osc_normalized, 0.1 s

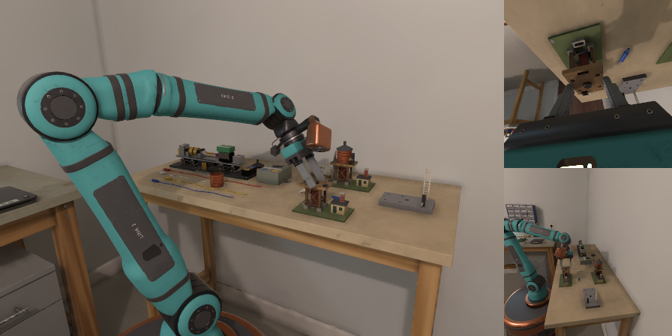R 413 -156 88, 12 -53 -84, 97 22 0, 55. Camera -340 -675 396, 67 69 -28, 71 -70 -3

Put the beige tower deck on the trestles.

[0.000, -0.002, 0.000, 0.000, 0.000, 0.000, -0.27]
